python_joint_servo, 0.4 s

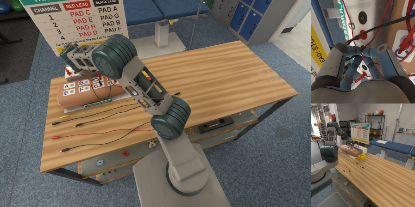R joints -5 -39 38 83 26 24 -108, 738 309 947, 63 5 -77, -54 74 -40, 11, tips 0 -17 157, 12 0 155, 0 13 155, -16 0 156. Torso joints 566. Base. Head -18 56. Camera 8 141 1526, 53 -17 -83, -31 -95 0
arm.servo_j([-0.079, -0.679, 0.662, 1.452, 0.454, 0.417, -1.884])
arm.gripper.move(0.011)
arm.move_thumb(0.000, -0.017, 0.157)
arm.move_index(0.012, 0.000, 0.155)
arm.move_middle(0.000, 0.013, 0.155)
arm.move_ring(-0.016, 0.000, 0.156)
torso.move(0.566)
base.move(0.000, 0.000, 0.000)
head.move(-0.316, 0.975)

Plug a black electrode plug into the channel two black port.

arm.servo_j([-0.080, -0.677, 0.669, 1.450, 0.453, 0.414, -1.883])
arm.gripper.move(0.000)
arm.move_thumb(0.000, -0.014, 0.155)
arm.move_index(0.011, 0.000, 0.154)
arm.move_ring(-0.011, 0.000, 0.154)
head.move(-0.314, 0.974)
